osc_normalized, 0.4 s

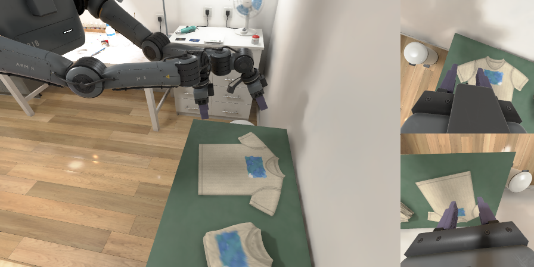R 583 130 214, 13 5 -99, -36 93 0, 47. L 784 269 216, 45 18 -87, 36 -93 0, 46. Base. Camera 818 -486 715, -28 67 -69, 93 37 -1

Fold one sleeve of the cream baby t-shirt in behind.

[-0.001, 0.000, -0.216, 0.000, 0.000, 0.000, 0.00, -0.001, 0.000, -0.211, 0.000, 0.000, 0.000, 0.02, 0.000, 0.000, 0.000]
